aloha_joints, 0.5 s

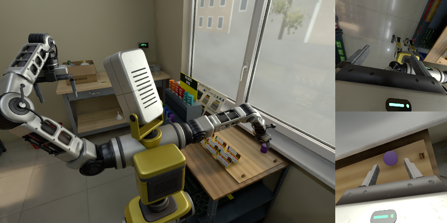R joints 21 101 -89 53 -52 28 42, 95 -844 88, -4 -47 -88, -100 9 0, 70. L joints 8 146 26 85 -28 116 -159, 271 298 584, 0 0 -100, 0 -100 0, 110. Torso joints 466. Base. Camera -520 172 874, 80 -37 -48, -42 -91 0
[0.140, 2.555, 0.457, 1.491, -0.497, 2.017, -2.776, 1.00, 0.359, 1.763, -1.548, 0.917, -0.902, 0.492, 0.736, 0.63, 0.466, 0.000, 0.000, 0.000]

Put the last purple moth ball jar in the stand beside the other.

[0.140, 2.554, 0.457, 1.492, -0.498, 2.017, -2.776, 1.00, 0.394, 1.592, -1.642, 0.658, -0.697, 0.522, 0.548, 0.63, 0.466, 0.000, 0.000, 0.000]
